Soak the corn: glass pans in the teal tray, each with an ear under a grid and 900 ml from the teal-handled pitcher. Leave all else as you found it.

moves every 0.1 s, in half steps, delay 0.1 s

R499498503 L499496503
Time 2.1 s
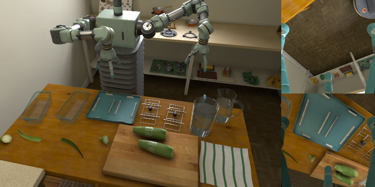C541 R451689531500600500598500478142t500418647i571541647m429541647e382637542 L597693554500600500402500522142t500582647i571459647m429459647e595619623

Rt500498499i502501499m498501499
Rt500490495i509505495m491505495
R497498504t500481488i518510489m482510489 L497498504
Rt500476483i521512484m479512484
Rt500481485i517510486m483510486
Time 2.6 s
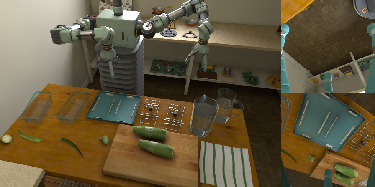C541 R452689531500600500598500478142t500404639i583547640m417547640e382637542 L597693554500600500402500522142t500582647i571459647m429459647e595619623

Rt500490491
Rt500497497
Rt500500499
Rt500501500i499500500m501500500
R488500497500502500500t500510508i491495506m509495506
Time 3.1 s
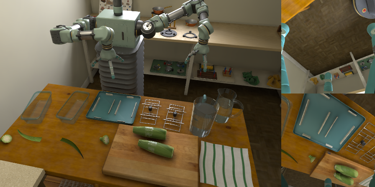C541 R451689531500600500598500478142t500391627i595555629m405555629e382637542 L597693554500600500402500522142t500582647i571459647m429459647e595619623

R468506489500504500500t500503502i497498503m503498503
R442516477500508500500t500511506i486492510m514492510
R419524466499512498500t500505504i496498502m504498502
R404528458500516500500t500503503i498499500m502499500
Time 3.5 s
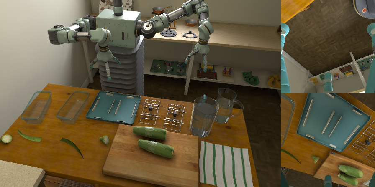C541 R445691528500600501597500475142t500400633i586550636m414550636e378638543 L597693554500600500402500522142t500582647i571459647m429459647e595619623

R395530453498516501500t500500502i501500499m499500499
R395530453498516501500t500502501i491495505m509495505
R396530455498516501500t500511505i479488511m520488511
R398528454500518500500t500501501i501500500m499500500
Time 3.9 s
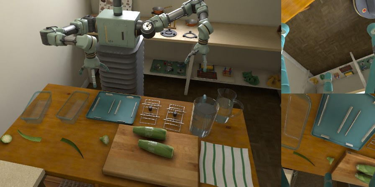C541 R426697519500600500594500465142t500402636i581547638m419547638e364641549 L597693554500600500402500522142t500582647i571459647m429459647e595619623

R397530452500518500500
R398530454498516501500t500495498
R399530456498516501500
R413524462498514501500
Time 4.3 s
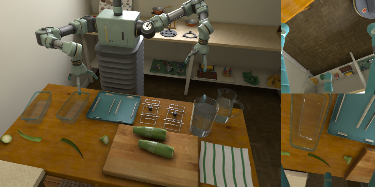C541 R407703510500600500589500455142t500403637i584548637m416548637e354645554 L597693554500600500402500522142t500582647i571459647m429459647e595619623

R433518472500510500500
R459510484498506501500
hold
hold
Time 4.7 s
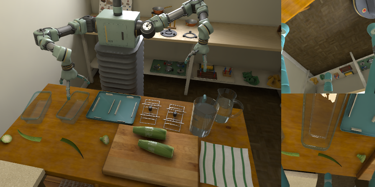C541 R396707504500600500586500449142t500402636i585548637m415548637e349647558 L597693554500600500402500522142t500582647i571459647m429459647e595619623

R499498503500500500500
hold
hold
hold
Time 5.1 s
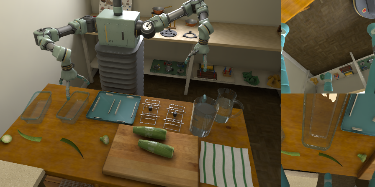C541 R396707504500600500586500449142t500402636i585548637m415548637e349647558 L597693554500600500402500522142t500582647i571459647m429459647e595619623

hold
hold
R498494505
hold
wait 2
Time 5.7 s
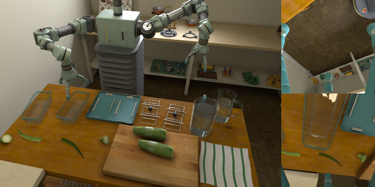C541 R396706505500600500586500449142t500402636i585548637m415548637e349647558 L597693554500600500402500522142t500582647i571459647m429459647e595619623

R498520501500494500500
R498548501500488500500
R496582502500478500500
R496602502500472500500
R496614502500470500500
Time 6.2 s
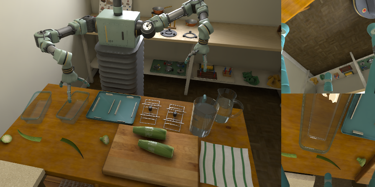C541 R396714504500600500589500455142t500402636i585548637m415548637e349652557 L597693554500600500402500522142t500582647i571459647m429459647e595619623

R498614501500470500500
R498600501500478500500
R498582501
R499558503
